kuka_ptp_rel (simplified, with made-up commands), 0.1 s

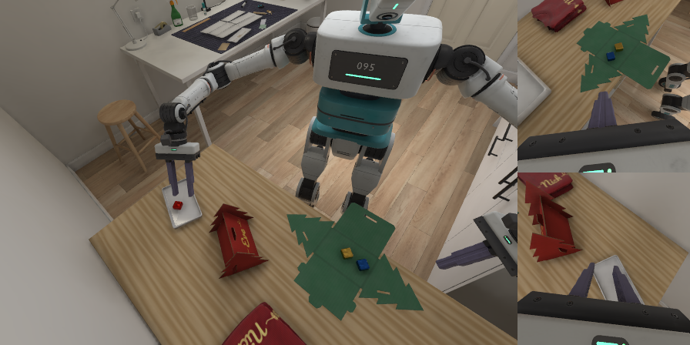R joints 49 64 -38 83 -104 69 -9, 597 -441 121, 51 17 -84, 31 -95 -1, 44. L joints 42 62 -33 90 -88 79 -46, 520 328 103, 25 -47 -85, -88 -47 1, 0. Torso joints 350. Base. Camera 879 31 775, -54 -32 -78, -42 90 -9

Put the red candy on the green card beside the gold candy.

R: PTP_REL {A1 -1.05, A2 -0.43, A3 0.09, A4 -3.69, A5 1.05, A6 -1.77, A7 -3.20}
